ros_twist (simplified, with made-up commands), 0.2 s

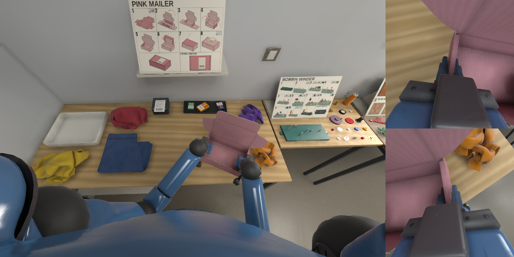R 424 -238 157, 53 -18 -83, -34 -94 -1, 13. L 502 -32 159, 53 -19 -83, -34 -94 -1, 13. Base. Camera 100 6 918, 55 5 -83, 9 -100 0

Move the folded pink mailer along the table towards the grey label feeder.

right_twist: {linear: {x: -0.025, y: -0.058, z: 0.039}, angular: {x: 0.01, y: 0.00, z: -0.27}}
right_gripper: {position: 0.004}
left_twist: {linear: {x: 0.028, y: -0.083, z: 0.040}, angular: {x: 0.01, y: 0.00, z: -0.23}}
left_gripper: {position: 0.004}
cmd_vel: {linear: {x: 0.000, y: 0.000}, angular: {z: 0.00}}
